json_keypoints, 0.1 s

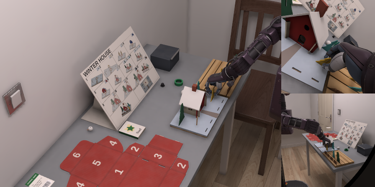R 454 -62 53, 4 4 -100, 97 25 5, 14, tips 13 26 104, 20 53 105, 5 52 105, -8 35 53, -18 34 48. Base. Camera -381 1155 1242, 57 -53 -63, -71 -71 -5
{"arm": {"points": [449.5, -66.3, 172.7, 437.7, -66.2, 52.0, 471.0, -57.6, 53.7], "thumb": [12.8, 25.5, 104.2], "index": [20.0, 52.9, 105.0], "middle": [4.8, 52.1, 104.7], "ring": [-8.0, 34.5, 53.2], "little": [-18.1, 33.6, 48.2]}, "base": [0.0, 0.0, 0.000]}

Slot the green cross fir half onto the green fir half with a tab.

{"arm": {"points": [449.8, -65.7, 196.3, 438.1, -65.8, 75.6, 471.5, -57.2, 77.3], "thumb": [12.8, 24.7, 104.4], "index": [19.9, 53.0, 104.9], "middle": [5.5, 52.9, 104.6], "ring": [-8.0, 34.7, 54.8], "little": [-18.2, 33.8, 48.9]}}
